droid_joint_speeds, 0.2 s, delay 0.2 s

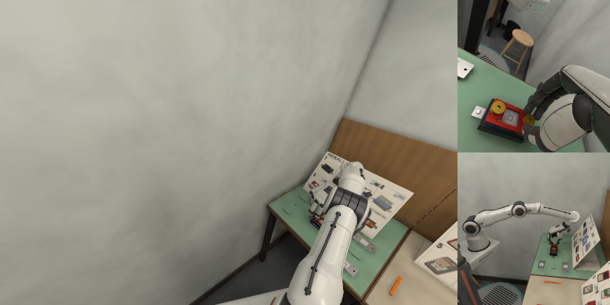R joints 51 70 41 -33 134 157, 474 -442 65, -2 5 -100, -21 98 5, 18, tips 21 46 176, 34 86 178, 9 86 178, -14 61 79, -31 59 72. Torso joints 556. Base. Camera 29 138 840, 82 -14 -56, -17 -99 0

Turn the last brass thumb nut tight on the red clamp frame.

[-0.26, 0.15, -0.29, -1.14, 0.63, -1.53, 0.83, 0.000, 0.000, 0.000, 0.001, 0.011, 0.000, 0.000, 0.000, 0.000, 0.000, 0.000, 0.000, 0.000, 0.000, 0.000, 0.000, 0.000, 0.000, 0.00]
